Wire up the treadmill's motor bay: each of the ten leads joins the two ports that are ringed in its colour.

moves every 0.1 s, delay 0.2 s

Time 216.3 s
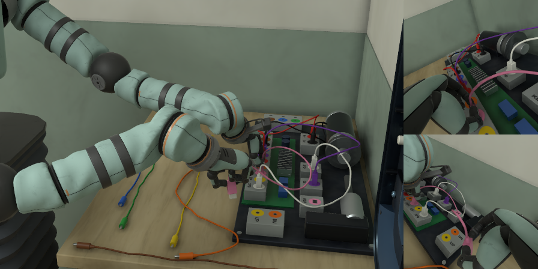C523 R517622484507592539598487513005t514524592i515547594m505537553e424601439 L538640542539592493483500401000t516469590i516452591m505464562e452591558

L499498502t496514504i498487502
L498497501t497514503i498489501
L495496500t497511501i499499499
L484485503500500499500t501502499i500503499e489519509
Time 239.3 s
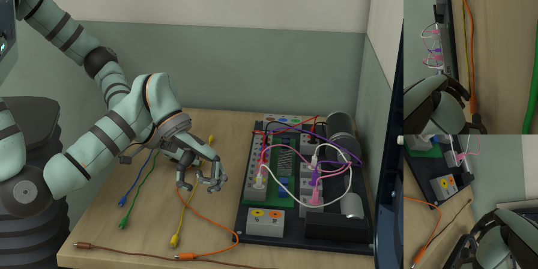C523 R502625481492588454599500483015t514520591i514559592m505537562e426617468 L494654570531572562411500545015t514480591i514441592m505464562e435605622

L503494499
L506490497499499500500
L504486498493500503500
L501482500487500507500
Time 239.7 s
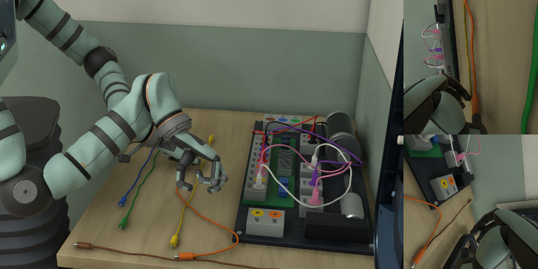C523 R502625481492588454599500483015t514520591i514559592m505537562e426617468 L495653570531573561410501544016t514480591i514441591m505464562e436605622

L499480502484500508500
L499482502485500508500
L499488501491500505500
L499495501497500501500e503495504
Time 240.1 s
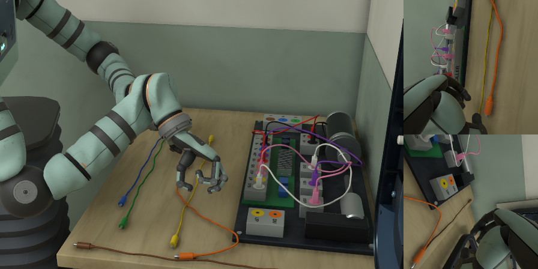C523 R502625481492588454599500483015t514520591i514559592m505537562e426617468 L495646569522587544411500545016t514480591i514441591m505464562e436602629

hold
hold
hold
hold
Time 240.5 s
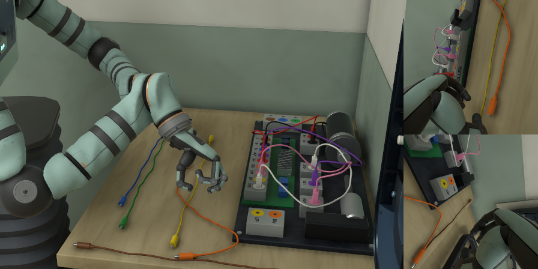C523 R502625481492588454599500483015t514520591i514559592m505537562e426617468 L495645569521588542411500545016t514480591i514441591m505464562e437601631

L500503500504497498500
L500508499509493496500
L499510498511492496500
L499510498512493496500
L500510499512493495500
